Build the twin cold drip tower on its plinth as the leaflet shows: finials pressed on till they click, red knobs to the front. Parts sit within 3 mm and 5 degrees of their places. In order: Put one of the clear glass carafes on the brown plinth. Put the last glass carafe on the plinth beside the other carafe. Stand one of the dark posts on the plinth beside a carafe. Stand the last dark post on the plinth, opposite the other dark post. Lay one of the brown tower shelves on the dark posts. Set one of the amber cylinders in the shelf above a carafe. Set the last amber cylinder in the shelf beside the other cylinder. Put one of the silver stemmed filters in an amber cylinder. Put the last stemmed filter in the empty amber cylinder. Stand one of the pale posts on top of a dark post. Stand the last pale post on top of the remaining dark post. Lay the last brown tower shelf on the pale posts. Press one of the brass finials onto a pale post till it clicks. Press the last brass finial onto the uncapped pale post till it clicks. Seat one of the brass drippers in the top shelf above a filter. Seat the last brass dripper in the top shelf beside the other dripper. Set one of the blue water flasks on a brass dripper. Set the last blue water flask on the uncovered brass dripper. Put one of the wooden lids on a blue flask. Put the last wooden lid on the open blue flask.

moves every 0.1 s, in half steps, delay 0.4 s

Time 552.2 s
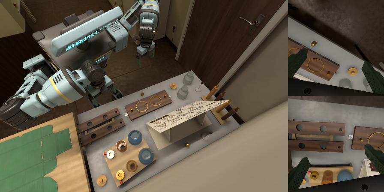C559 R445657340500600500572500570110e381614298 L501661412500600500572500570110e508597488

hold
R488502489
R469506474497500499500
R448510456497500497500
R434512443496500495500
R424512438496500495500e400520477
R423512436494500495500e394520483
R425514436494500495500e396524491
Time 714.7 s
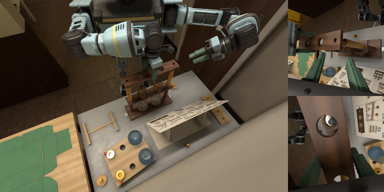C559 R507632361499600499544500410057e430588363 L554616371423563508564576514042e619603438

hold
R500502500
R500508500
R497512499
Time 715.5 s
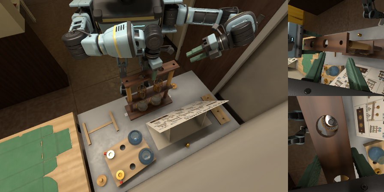C559 R507634361499600499544499410057e430589363 L552615371422562505562577514042e619603439

L500500500
hold
hold
R500510500
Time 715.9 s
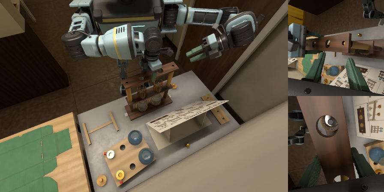C559 R507637361499600499544500410057e430589363 L552615371422562505562577514042e619603438

R500520500
R500522500
R500516500
R500508500
hold
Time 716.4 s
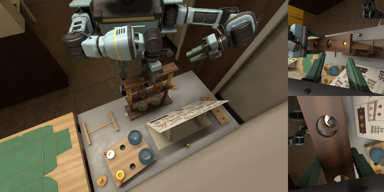C559 R507639362499600499544500410057e429591363 L552615371422562505562577514042e619603438

hold
R500502500500500500511
R500500500
hold
hold
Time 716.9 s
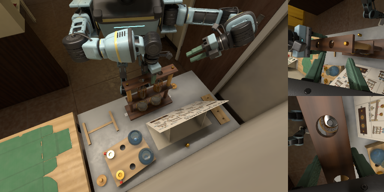C559 R507641361499600499544500410057e429592363 L552615371422562505562577514042e619603439

hold
hold
R500472500 L515510500498498486500
R497442499500498500500 L528518502493498471500
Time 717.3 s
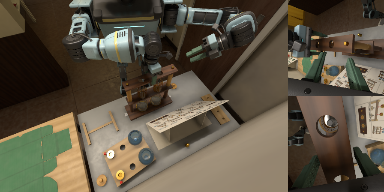C559 R507641361499600499544500410068e429592363 L552615371422562505562577514042e619603438

R487424500500486500500 L535520504491498465500
R473424502502474499478 L535522504490496463500
R461426508500466500500e466454507 L536522501490496463500
R453432517500464500500e457446510 L536520501491498465500e502494506
R444438528500464500500e449452510 L536520501493498464500
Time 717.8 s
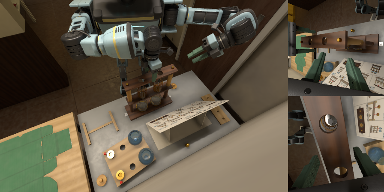C559 R506631361499600499548500412068e429587363 L557618372433574502574566511042e619602439

R437448539501462502500e439454513 L536522501493496464500
R435466546501462502500e438466511 L534518502491496465500
R437486552502464499500e439488505 L537518503491498465500
R438508555502464499500 L538518501490498463500
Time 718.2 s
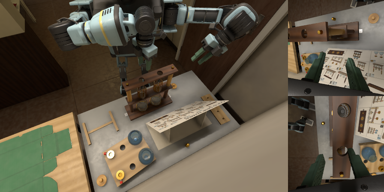C559 R496616365500600499569499427046e419577365 L565623372455589495589545510042e619601441

R440528557501464502500 L538518501491498465500
R445548559501462502500 L536516501491496465500
R453560557503462501500 L534514502493496466500
R466572546503464501500 L521508502496498480500
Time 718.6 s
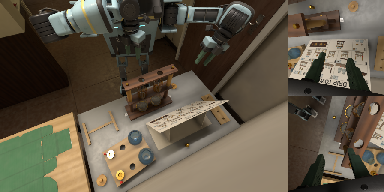C559 R482612376500600499586499449046e406573367 L573627372480597488597521509042e619600442

R481580533500464500500e488546487
R495584523500464500500e502548487 L502500499499500498500
R505586515501464502500e514552485
R513590506503464501500e520558485
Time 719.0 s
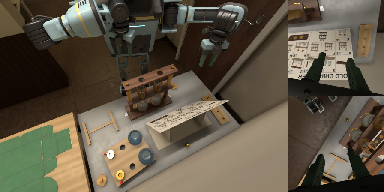C559 R472624387500600500597500475046e398581365 L579629373501598483599501510042e620600443

R520592502500462500500e523560486
R523592499499462498500e524560490
R524592497500464500500e525558492
R528594495500464500500e528558495
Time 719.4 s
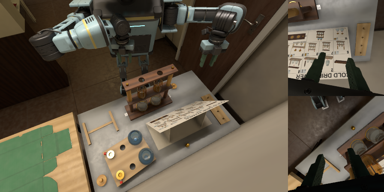C559 R472643390499600500600501502046e401592361 L579629373502598482599500510042e620600442

R531596492500462500500e530558497
R532596490500462500500e532554500
R534596489500464500500
R536594488499464498500
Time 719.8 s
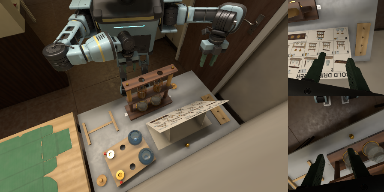C559 R477663390499600500596501529046e406605360 L579629373502598482599500510042e619600442

R538598486499464498500
R539598483499462498500
R539594483500464500500
R534580487500470500500
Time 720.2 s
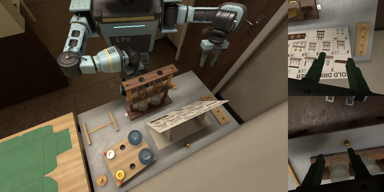C559 R485684388499600500584501555046e413617360 L579629373502598482599500510042e620600443

R524560490499478498500
R513532494499488498500
hold
hold
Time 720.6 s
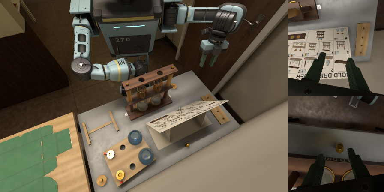C559 R493704385499600500567500574046e422627363 L579629373502598482599500510042e620600443

hold
hold
R506516498
R509534495
R505544496500498500500
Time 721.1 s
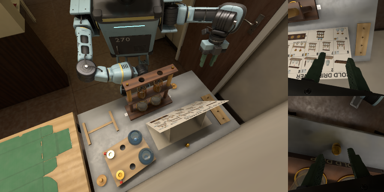C559 R494708384500600500563500578046e423629363 L579629373502598482599500510042e619600443

R500546500
R501538502
R500530500
R500516500
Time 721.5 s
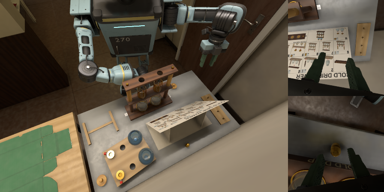C559 R496714383500600500562500578046e425633365 L579629373502598482599500510042e620600443

hold
hold
R500500500500500500460
R500500500500500500460
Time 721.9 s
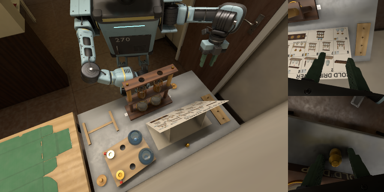C559 R496720383500600500562500578046e426636366 L579629373502598482599500510042e620600443

R500500500500500500461
hold
hold
hold
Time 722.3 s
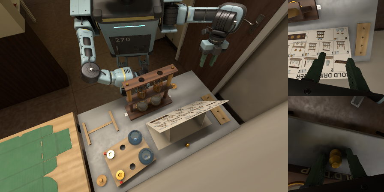C559 R496720383500600500562500578025e425636366 L579629373502598482599500510042e620600443

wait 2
R496474501500502500500
R489448504
R474424510500506500500
R459412517500508500500
R452404520500510500500
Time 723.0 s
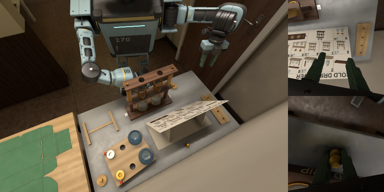C559 R495718384500600500563500578021e425635366 L579629373502598482599500510042e620600443

R450404520501510502500
R449402518501510502500
R450398516500510500500
R454396508500512500500
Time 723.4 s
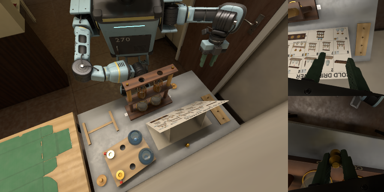C559 R487700387501600499567500575021e416625362 L579629373502598482599500510042e620600443

R458396499501512502500e456432499
R463396489503510501500e455430504
R469394481503510501500e456432508
R474394472501510502500e461438510
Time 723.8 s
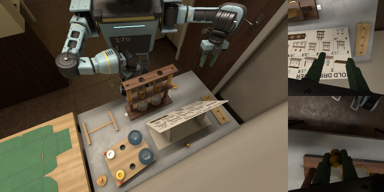C559 R477679390501600499572500569021e406612360 L579629373502598482599500510042e620600443

R480394464500510500500e462440514
R482394457500512500500e463442516
R485400454500512500500e474446517
R492406442500512500500
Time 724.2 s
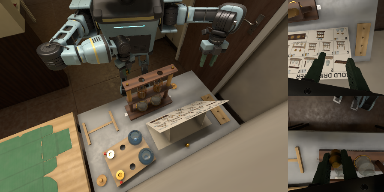C559 R470656386500600499577501563021e396598361 L579629373502598482599500510042e620600442

R503418430501512502500
R517444415501512502500
R530468402500512500500
R539494397500512500500
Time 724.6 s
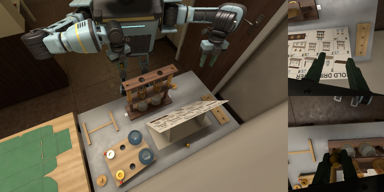C559 R467634375500600499583500556021e390587365 L579629373502598482599500510042e620600442

R544510402498512501500e553502489
R541518418498510501500
R531516438497506499500
R516512465497504499500
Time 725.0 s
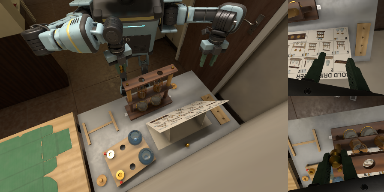C559 R472626356500600501587500549021e397585364 L579629373502598482599500510042e620600442

hold
hold
hold
hold
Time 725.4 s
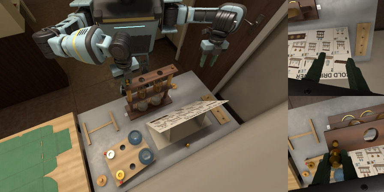C559 R479629342500600500590500544021e405587362 L579629372502598482599500510042e620600442

hold
R495506516
R491512530
R493516523
R497518511
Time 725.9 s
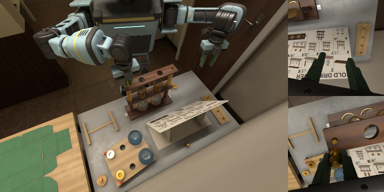C559 R479629342500600500590500544021e405587362 L579629373502598482599500510042e620600442

R499520504
R500518500
R500516500
R500514500
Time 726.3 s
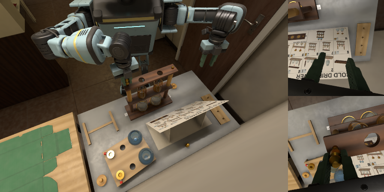C559 R478632346500600500590500544021e402588362 L579629373502598482599500510042e620600442

R500510500
hold
hold
R499510498
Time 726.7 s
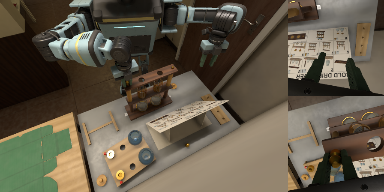C559 R478636347500600500590500544021e402590362 L579629373502598482599500510042e620601442

R499514498
R500518500
R500522500
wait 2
R500512500
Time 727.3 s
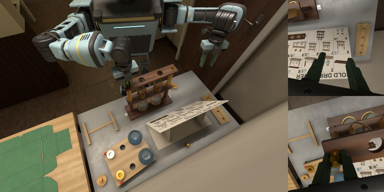C559 R478636347500600499590500544021e402590362 L579629373502598482599500510042e620600442

R500504500
R500498500
R498494501
R498492501
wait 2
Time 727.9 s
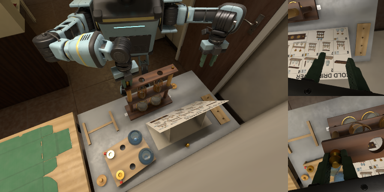C559 R478636346500600500590500544021e402590362 L579629373502598482599500510042e620601442

hold
R500502500
R501506502
R501506502
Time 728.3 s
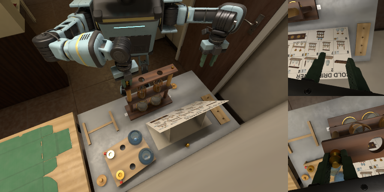C559 R478636347500600500590500544021e402590362 L579629373502598482599500510042e620600442

R500502500
hold
hold
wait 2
R500502500
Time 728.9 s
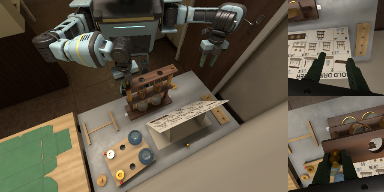C559 R478636347500600500590500544021e402590362 L579629373502598482599500510042e620600442

R499502503
hold
hold
hold
R500502500500500500517
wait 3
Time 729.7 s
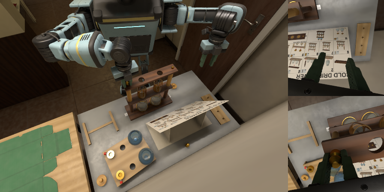C559 R478636347500600499590500544021e402590362 L579629373502598482599500510042e620600442

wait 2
R499474498 L506504498504478518494
R496448499 L511506494508456537500
R482432502500502500500 L515504493508448544500
R459436505498504501500e467464515 L515504493508446544500
